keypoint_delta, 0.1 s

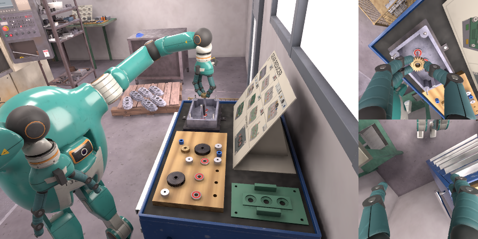R -303 461 388, 0 100 0, 59 0 80, 126, tips 0 -75 146, 12 74 147, -12 74 147. L 72 467 964, 0 100 0, 66 0 -75, 19, tips 0 19 145, 12 -17 147, -12 -18 146. Base. Camera 1534, -4 52 85, 100 8 0

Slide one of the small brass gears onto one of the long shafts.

R500500500i500500500 L499503500491500511511500488t500489496i500508497m500508497
